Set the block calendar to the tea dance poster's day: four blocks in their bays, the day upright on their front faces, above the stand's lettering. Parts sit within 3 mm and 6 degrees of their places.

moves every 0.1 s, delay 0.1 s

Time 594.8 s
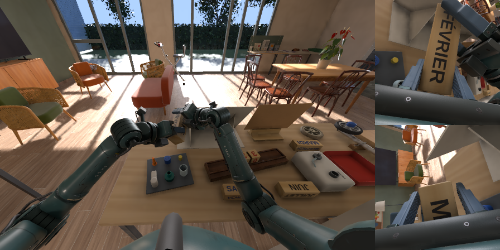C537 R490581370436543563560580506068e555605286 L493585345554554564579442482048e412595272

R513492489
R521485484
R528479486500501498500 L503502499501501501500
R533475495500502495500 L508506497502505502500
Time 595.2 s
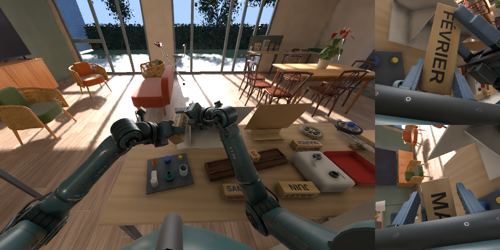C537 R497576365436543563560580506068e560606286 L493584345554554564579442482048e413595272

R536471505500502493505 L517512494503510505500
R536469513500503492500 L526520491505516509500
R531474514500503493500 L533525488506520511500
R523481511500502494500 L536527486506522511500
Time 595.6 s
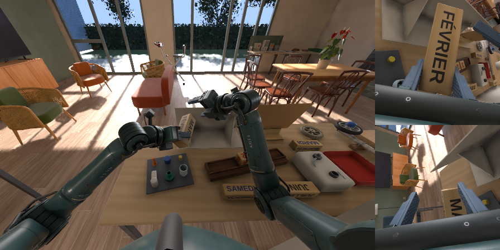C537 R512563368443549566568573504073e567597296 L502591342560557556580451464048e415595274

R513489507 L536527486507522511500
R506495503 L536528486507522512500
L536528486507522512500
L535528487507522512500
